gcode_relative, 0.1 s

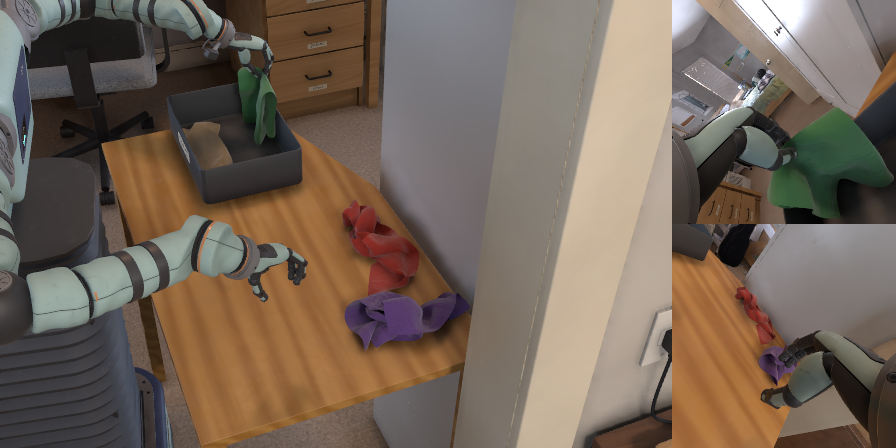R 478 -347 953, 15 8 -99, 89 42 17, 44, tips 13 11 104, 18 68 105, 3 68 105. L 545 355 947, 21 4 -98, -97 -16 -21, 1, tips 14 -35 103, 18 -48 105, 4 -49 104. Base. Camera 367 -1332 1877, 16 76 -63, 98 -20 0

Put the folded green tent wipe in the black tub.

T1 G91 G1 X0.0 Y0.0 Z0.0 A0.0 B0.0 C0.0 S44.6
T2 G91 G1 X-4.9 Y0.0 Z-4.9 A0.1 B0.5 C0.0 S0.0
